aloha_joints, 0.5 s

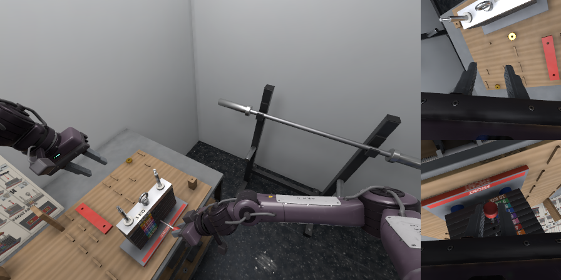R joints 52 36 -94 109 -26 -20 83, 368 86 119, 15 68 -72, -80 51 31, 20. L joints 127 76 -118 113 -72 18 -21, 470 293 356, 21 -32 -92, -43 82 -39, 42. Torso joints 836. Base. Camera 137 -4 761, 71 -5 -70, -7 -100 0
[2.219, 1.329, -2.059, 1.977, -1.257, 0.319, -0.374, 0.38, 0.906, 0.626, -1.633, 1.894, -0.456, -0.353, 1.457, 0.18, 0.836, 0.000, 0.000, 0.000]

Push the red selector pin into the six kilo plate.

[2.219, 1.329, -2.059, 1.976, -1.257, 0.319, -0.374, 0.38, 0.893, 0.619, -1.624, 1.879, -0.463, -0.346, 1.489, 0.00, 0.836, 0.000, 0.000, 0.000]
